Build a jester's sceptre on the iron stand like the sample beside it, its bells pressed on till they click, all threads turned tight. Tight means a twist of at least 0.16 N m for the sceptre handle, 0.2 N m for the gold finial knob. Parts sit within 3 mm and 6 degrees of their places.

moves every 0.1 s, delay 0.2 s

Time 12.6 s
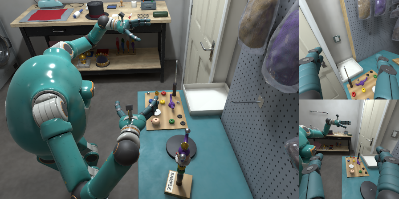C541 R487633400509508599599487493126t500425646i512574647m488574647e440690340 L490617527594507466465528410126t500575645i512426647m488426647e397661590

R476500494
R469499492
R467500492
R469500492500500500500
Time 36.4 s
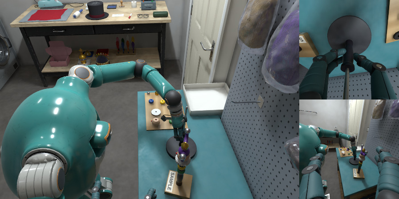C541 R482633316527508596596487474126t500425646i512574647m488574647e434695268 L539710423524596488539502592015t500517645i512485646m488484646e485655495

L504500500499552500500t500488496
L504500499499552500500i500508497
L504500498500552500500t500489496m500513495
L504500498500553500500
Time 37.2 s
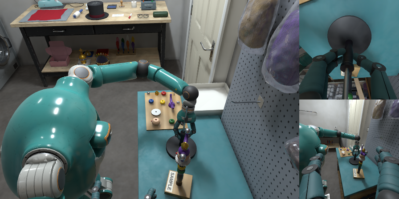C541 R482633316527508596596487474126t500425646i512574647m488574647e434695268 L540710423489596476594502466016t500516645i512484646m488483647e490653488

L500500496500557500500
L500500496500550500500t500494498i500504499m500507498
L500500497500537500500t500499500i500501500m500501500
L499500498500522500500t500501500i500499500m500499500
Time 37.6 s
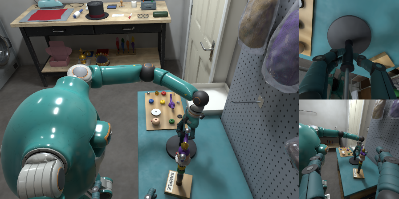C541 R482633316527508596596487474126t500425646i512574647m488574647e434695268 L540710422475596492536502407016t500516645i512484646m488483647e497650474

Lt500503500i500498500m500498500
L500500499500497501500t500504500i500496500m500497500
L500500500499486502500t500506500i500494500m500495500
L500499501499473502500t500505500i500494500m500495499
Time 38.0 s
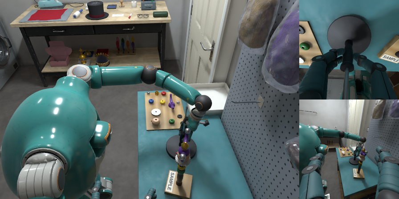C541 R482633316527508596596487474126t500425646i512574647m488574647e434695268 L540710422473596501501502400020t500518645i512482646m488481647e498649470

L501497503498458502500t500504500i500495500m500497499
L500495504498447501500i500499500
L499493504499443501500
L498492503500443500500
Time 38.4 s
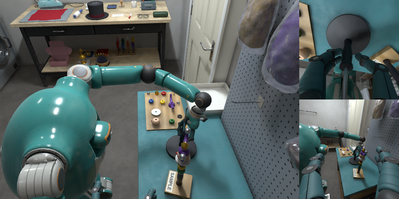C541 R482633316527508596596487474126t500425646i512574647m488574647e434695268 L540709422473596489539500408031t500524645i512476646m488476647e497650474

L498492502500444500500m500501500
L497492501500446500500
L498492501500447501500
L498493501500449501500
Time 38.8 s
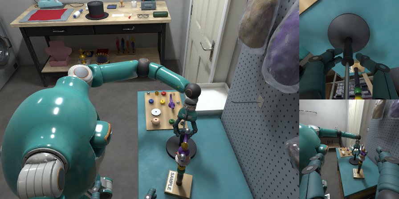C541 R482633316527508596596487474126t500425646i512574647m488574647e434695268 L540706423491595471595499467032t500525645i512476646m488476646e489650490

L497495500500449500500
L497495499500450500500
L498496499499450500500e500503499
L498499498500450500500e503521492
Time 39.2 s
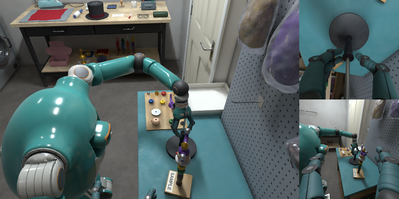C541 R482633316527508596596487474126t500425646i512574647m488574647e434695268 L539703423513595473590499543032t500525645i512476646m488476646e484647498

L499500498500455500500t500495500i500504500m500504500
L500500499500466500500
L500499499500478500500t500495500i500504500m500504500
Lt500495500i500504500m500504500
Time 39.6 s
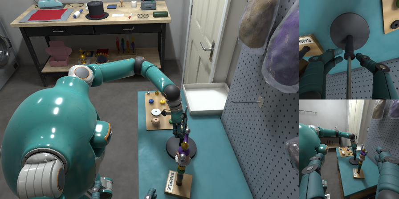C541 R482633316527508596596487474126t500425646i512574647m488574647e434695268 L539702423529595488540500592030t500524645i512477646m488477646e485652495

Lt500501500i500504500m500504500
Lt500496498i500502499m500502499
Lt500491496i500505498m500504498
Lt500485494i500508497m500507497
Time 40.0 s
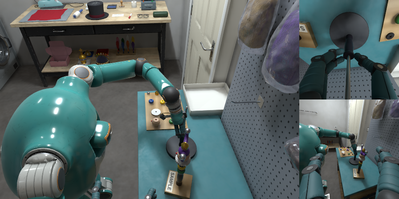C541 R482633316527508596596487474126t500425646i512574647m488574647e434695268 L539702423531595493522500598023t500521646i512481647m488482646e487652493

hold
L500499500500507500500t500487496
L500499500500517500500t500488496
L500500501500532500500
L501500501499545501500i500508497
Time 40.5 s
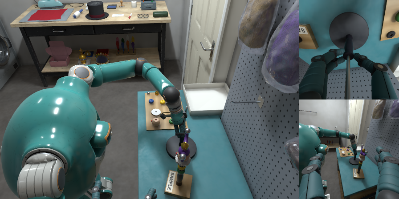C541 R482633316527508596596487474126t500425646i512574647m488574647e434695268 L539702423530595491529499596019t500519645i512482646m488483645e486652494

L501500501499551501500t500490497i500507498
L501500501500551500500t500491497i500506498m500505499
L502500501500552499500t500492497m500504499
L502500500500553500500t500491497i500507498m500505499
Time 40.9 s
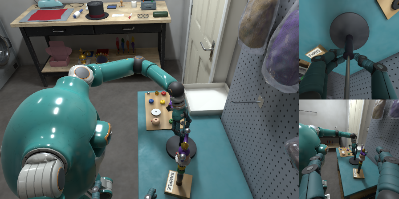C541 R482633316527508596596487474126t500425646i512574647m488574647e434695268 L539702423517595475581500558020t500519645i512481646m488483645e484651497

L502500500500553500500t500489496i500508497m500507498
L502500500500554500500i500509497
L502500499500555499500t500488496i500510497m500508497
L502499499500555499500
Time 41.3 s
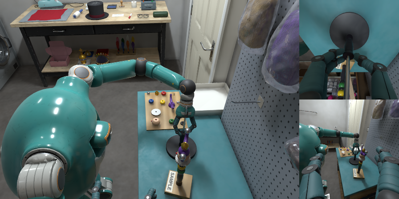C541 R482633316527508596596487474126t500425646i512574647m488574647e434695268 L539702423495595470599500484020t500519645i512481646m488483646e487652493

L502499498500554500500
L502500498500555500500
L501499498500554499500
L501499498500554499500
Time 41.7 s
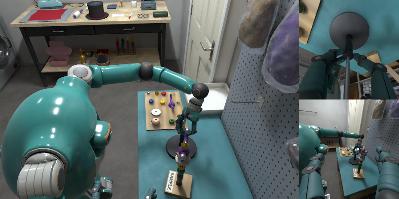C541 R482633316527508596596487474126t500425646i512574647m488574647e434695268 L539702422474595483556500417019t500518645i512481646m488482646e494650480

L501499498500555500500e509483474
L501499498500555500500t500490497i500509497m500508498e507477479
L500499498499555500500t500489496i500510497
L500499498499555499500
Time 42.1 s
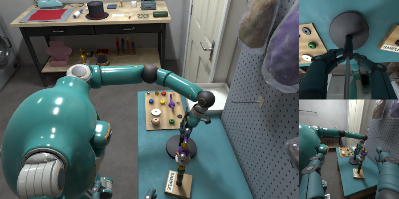C541 R482633316527508596596487474126t500425646i512574647m488574647e434695268 L539702422469595507478500403019t500518645i512481646m488482646e499646467

L500500498499555499500m500508497
L499500498500554499500
L499499498500546500500
L500499498500531500500
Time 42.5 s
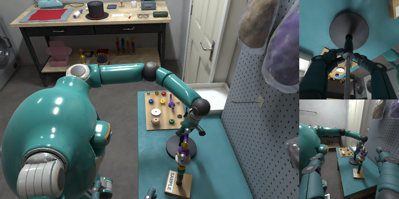C541 R482633316527508596596487474126t500425646i512574647m488574647e434695268 L539702422484595527414500449019t500519645i512482646m488483646e500641464

L500500498499521500500
L500499498499518499500
L500499498499519499500
L500500498499519500500
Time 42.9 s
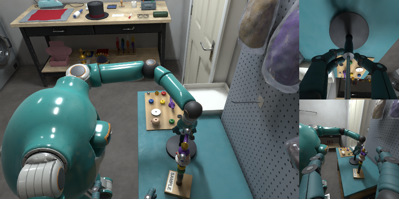C541 R482633316527508596596487474126t500425646i512574647m488574647e434695268 L539702423497595531400500492019t500519645i512482646m488483646e500639466

L500500499499528500500
L499499499499541500500i500509497
L499499499499542499500t500494498i500504499m500503499
L499500499499532499500t500501500i500499500m500499500
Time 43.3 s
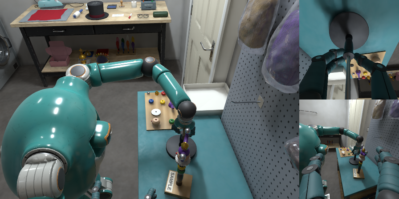C541 R482633316527508596596487474126t500425646i512574647m488574647e434695268 L539702423509595530404499529019t500519645i512482646m488483646e499637470

L499500499499518500500t500501500i500498500m500498500
Lt500502500i500497500m500497500
L500500499500498500500t500503500i500496500m500496500
L500500499500494500500t500503500
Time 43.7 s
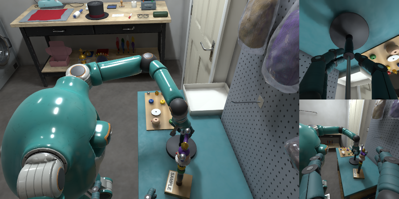C541 R482633316527508596596487474126t500425646i512574647m488574647e434695268 L538702423520595524423500564023t500521646i512480646m488481646e497636476

L500500499500493500500
L500500500500493500500t500502500m500498500
L500500500500493500500
L500500500500493500500
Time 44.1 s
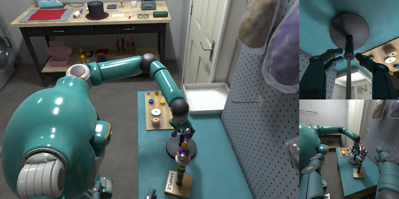C541 R482633316527508596596487474126t500425646i512574647m488574647e434695268 L539702422518595526418500558030t500524646i512477647m488478646e497636475

L501500499500481500500m500499500
L502500499500462500500
L503500499500450500500
L502500499500447499500i500499500
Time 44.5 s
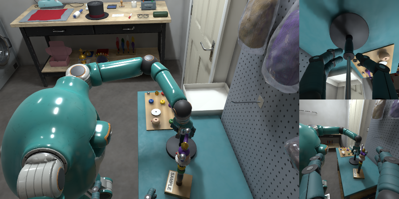C541 R482633316527508596596487474126t500425646i512574647m488574647e434695268 L539702422511595529407500536031t500525646i512477647m488477646e498637473

L502500499500447499500
L502500500500446500500
L502500501500446500500
L502500502501446500500
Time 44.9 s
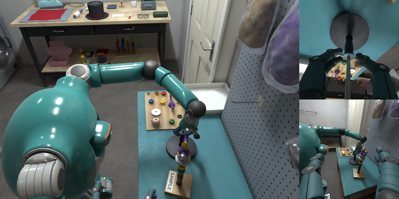C541 R482633316527508596596487474126t500425646i512574647m488574647e434695268 L539702422487595528409500459032t500525646i512476647m488477646e500640465

L502500502500447499500
L502500502500446499500
L501500503500446500500
L500500503500446500500
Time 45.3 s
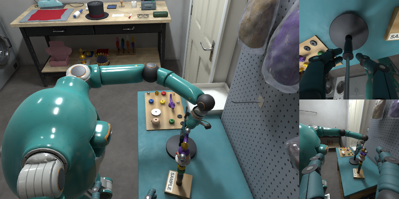C541 R482633316527508596596487474126t500425646i512574647m488574647e434695268 L539702422471595510467500406032t500525646i512476647m488476646e500642464

L500501503500446500500
L500500502500446500500
L499500502501445500500e486499534
L498500502500446500500
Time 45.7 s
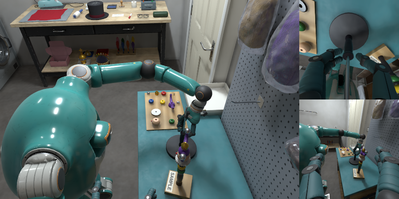C541 R482633316527508596596487474126t500425646i512574647m488574647e434695268 L540702422473595486546500411032t500525646i512476647m488476646e497645475

L498500502500445500500
L498500502500446501500
L498500501500448501500
L498500501500448500500
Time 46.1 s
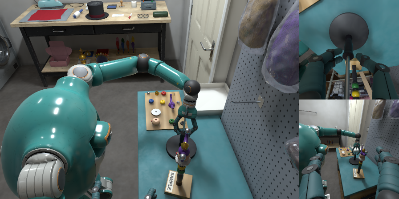C541 R482633316527508596596487474126t500425646i512574647m488574647e434695268 L540702423492595471596499472032t500525646i512476647m488476646e490644490

L498500500500450500500
L498500500500452500500
L498500499500452500500
L498500498500452500500
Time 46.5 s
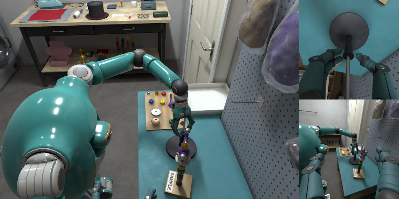C541 R482633316527508596596487474126t500425646i512574647m488574647e434695268 L539702423515595473589499546032t500525646i512476647m488476646e485642498

L498500498499453500500t500496500i500503500m500503501e506508491
L499500499499461500500t500494500i500505500m500504501
L500500499500473500500i500505500m500505500
L500500500500485500500t500495500i500505500m500506500
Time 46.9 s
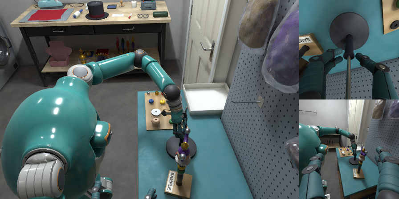C541 R482633316527508596596487474126t500425646i512574647m488574647e434695268 L539702423529595488539500592029t500524646i512477647m488477647e486642496

Lt500498499i500501500m500502499
Lt500493498i500503499m500504499
Lt500489495i500507497m500507497
L500500500500501500500t500486495i500510497m500509497
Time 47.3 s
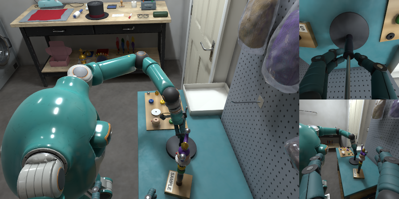C541 R482633316527508596596487474126t500425646i512574647m488574647e434695268 L539702423531595493521500598021t500520646i512481647m488482647e487643494

L500500500500508500500i500509497
L500499500500517501500t500487495i500510497m500509497
L500499500500531501500t500489496i500508497m500507497
L501500501500542500500t500491497i500507498m500506498
L501500501500548500500t500489496i500508497m500507498
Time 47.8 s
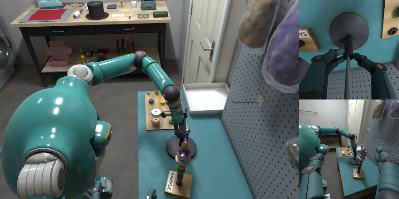C541 R482633316527508596596487474126t500425646i512574647m488574647e434695268 L539702423528595488539500592019t500519645i512481646m488483646e487643495

L501500501500550500500
L502500501499550500500t500491497i500507498m500506498
L502499500500550500500
L502499500500551500500t500490497i500508498m500507498
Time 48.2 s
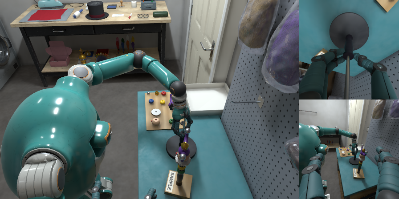C541 R482633316527508596596487474126t500425646i512574647m488574647e434695268 L539702423514595473589500545019t500519645i512481646m488483646e484644498

L502500500500552499500t500488496i500509497m500508498
L502500499500554499500t500487495i500510496m500509497
L502500499500555500500
L502499499500555500500
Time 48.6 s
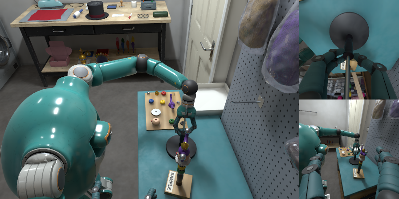C541 R482633316527508596596487474126t500425646i512574647m488574647e434695268 L539702423491595471595500470019t500518645i512481646m488483646e489646492

L502499498500555499500
L502499498500554499500
L501499498500555500500
L501499498500555500500
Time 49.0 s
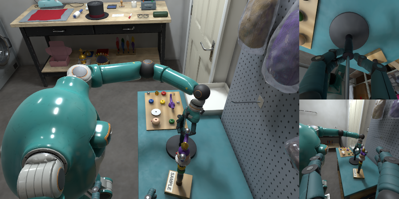C541 R482633316527508596596487474126t500425646i512574647m488574647e434695268 L539703422472595487543500410019t500518645i512481646m488483646e496646478

L501499498500555499500t500489496i500509497m500508497
L500499498500554499500i500510497m500509497e505490484
L500499498500555499500t500488496e503483490
L500499498499555500500
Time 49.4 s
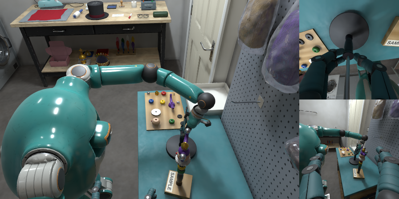C541 R482633316527508596596487474126t500425646i512574647m488574647e434695268 L539703422471595511464500407019t500518645i512481646m488483646e500644466

L500499498499555500500
L499499498499555499500
L499499498499554499500
L499499499499555500500
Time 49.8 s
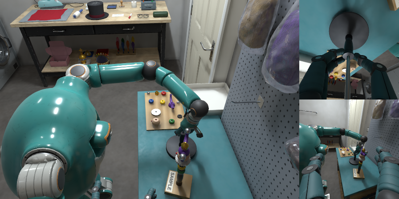C541 R482633316527508596596487474126t500425646i512574647m488574647e434695268 L539703422488595529408500462019t500519646i512482646m488483646e500639464

L499500499499555500500
L499500499499550499500t500492497i500506498m500505498
L499499499499537499500t500499500i500501500m500501500
L499499499499522500500t500501500i500499500m500498500
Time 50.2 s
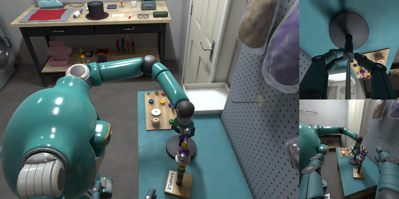C541 R482633316527508596596487474126t500425646i512574647m488574647e434695268 L539703423512595529408499540019t500519646i512482646m488484646e499636471

Lt500502500i500497500m500497500
L500500499500498500500t500503500i500496500m500496500
L500501499500488500500t500504499i500495500m500495500
L501501499500477500500i500497500
